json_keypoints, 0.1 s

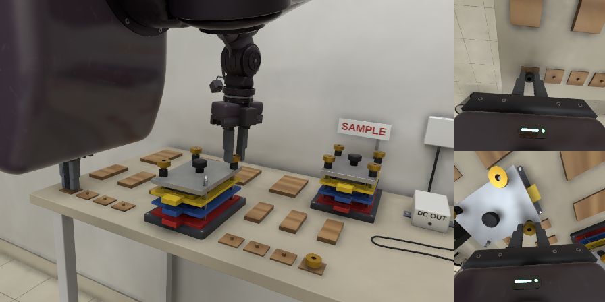R 490 -46 125, 0 0 -100, 93 -38 0, 25. L 352 319 20, 0 0 -100, 1 -100 0, 17. Base. Camera -201 -371 354, 86 43 -28, 46 -89 6
{"right": {"points": [490.4, -45.7, 244.7, 469.2, -37.2, 124.7, 511.0, -54.3, 124.6]}, "left": {"points": [352.0, 319.7, 139.7, 351.8, 300.9, 19.7, 351.5, 337.8, 19.6]}, "base": [0.0, 0.0, 0.000]}

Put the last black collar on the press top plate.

{"right": {"points": [489.9, -45.8, 244.0, 461.9, -34.2, 124.0, 517.3, -57.8, 123.9]}, "left": {"points": [352.0, 314.9, 162.6, 352.0, 304.5, 42.7, 351.8, 324.5, 42.6]}, "base": [0.2, 0.0, 0.000]}
